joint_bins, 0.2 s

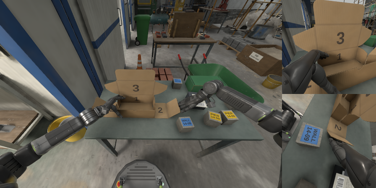R joints 60 60 -66 91 85 -75 -45, 444 -347 50, -13 -36 -92, 30 88 -38, 28, tips 55 104 74, 26 140 101, 4 153 102, -17 145 97, -39 121 88. L joints 24 52 -46 114 22 -26 72, 472 124 76, 23 -64 -73, -95 0 -31, 96, tips 17 29 114, 21 -104 125, 5 -107 125, -9 -110 121, -29 -105 101. Torso joints 290. Base. Head 0 45. Camera 92 -1 601, 68 0 -73, 0 -100 0

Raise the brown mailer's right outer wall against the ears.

121 121 129 122 133 139 114 73 128 128 128 128 128 128 128 128 128 128 128 128 128 128 128 128 128 128 128 128 128 128 255 128 128 128 128 128 128 128 128 128 128 128 128 128 128 128 128 128 128 128 128 128
